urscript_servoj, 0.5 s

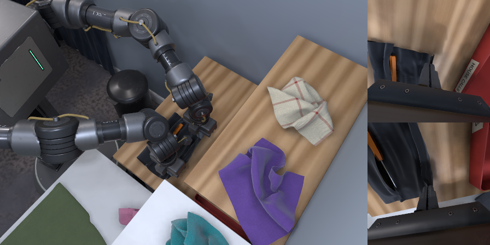R joints 100 -16 -128 43 -66 33 -105, 643 2 842, 5 -1 -100, 98 -19 6, 2. L joints 98 8 -118 53 -71 20 36, 676 176 841, 6 -1 -100, 98 -19 6, 2. Torso joints 644. Base. Camera 858 -269 1842, -23 41 -88, 90 44 -3
servoj([1.7394, -0.2824, -2.2377, 0.7498, -1.1479, 0.5673, -1.8344]) # right
rq_move(251) # right
servoj([1.7170, 0.1329, -2.0512, 0.9171, -1.2353, 0.3536, 0.6305]) # left
rq_move(251) # left
set_torso([0.644])
set_base([0.000, 0.000, 0.0000])

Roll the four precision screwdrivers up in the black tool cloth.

servoj([1.8958, -0.1343, -1.9840, 1.2886, -1.2261, 0.2353, -1.5191]) # right
rq_move(248) # right
servoj([1.8635, 0.3839, -1.9383, 1.5163, -1.2131, 0.1174, 0.9497]) # left
rq_move(249) # left
set_base([0.000, 0.000, 0.0001])
